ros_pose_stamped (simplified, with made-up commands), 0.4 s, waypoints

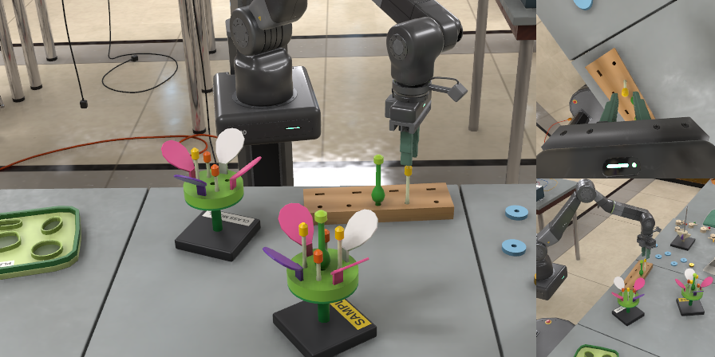R 633 234 138, 1 0 -100, 86 -51 1, 26. Camera 1963 -106 878, -87 5 -50, 9 99 -6
pose: {position: {x: 0.6334, y: 0.2343, z: 0.1376}, orientation: {x: 0.868, y: 0.496, z: 0.002, w: 0.002}}
gripper: {position: 0.0257}

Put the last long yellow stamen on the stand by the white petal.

pose: {position: {x: 0.6312, y: 0.2324, z: 0.1076}, orientation: {x: 0.866, y: 0.500, z: 0.001, w: 0.004}}
